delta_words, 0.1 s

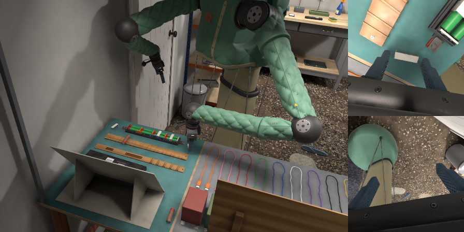R -41 917 1802, 24 96 15, -37 -6 93, 110. L 138 974 1159, 0 100 0, -4 0 100, 60. Base. Camera 1004, 3 57 82, 100 -6 0

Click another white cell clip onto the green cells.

R right 0 L down 7 B500500500
